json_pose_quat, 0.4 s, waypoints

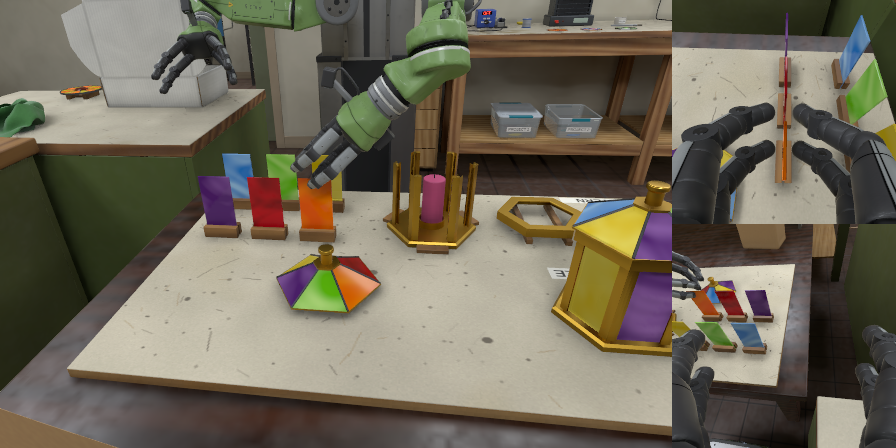R 310 -316 240, 85 17 -50, 15 -99 -9, 126, tips 18 -74 147, 18 74 147, -18 74 147, -18 -74 147. L 556 -32 142, 1 -74 -67, -100 -1 0, 14, tips 18 14 147, 18 -16 147, -18 -15 147, -18 15 147. Base. Camera 1193 120 395, -87 -15 -48, -15 99 -4
{"right": {"position": [0.310, -0.316, 0.240], "rotation": [0.075, -0.866, -0.041, -0.493], "gripper": 0.126, "thumb": [0.018, -0.074, 0.147], "index": [0.018, 0.074, 0.147], "middle": [-0.018, 0.074, 0.147], "ring": [-0.018, -0.074, 0.147]}, "left": {"position": [0.556, -0.032, 0.142], "rotation": [0.286, 0.649, -0.643, 0.288], "gripper": 0.014, "thumb": [0.018, 0.014, 0.147], "index": [0.018, -0.016, 0.147], "middle": [-0.018, -0.015, 0.147], "ring": [-0.018, 0.015, 0.147]}, "base": [0.000, 0.000, 0.000]}

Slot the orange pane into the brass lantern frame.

{"right": {"position": [0.310, -0.316, 0.241]}, "left": {"position": [0.556, -0.032, 0.130], "rotation": [0.285, 0.650, -0.643, 0.288], "gripper": 0.008, "thumb": [0.018, 0.012, 0.147], "index": [0.018, -0.013, 0.147], "middle": [-0.018, -0.012, 0.147], "ring": [-0.018, 0.012, 0.147]}}
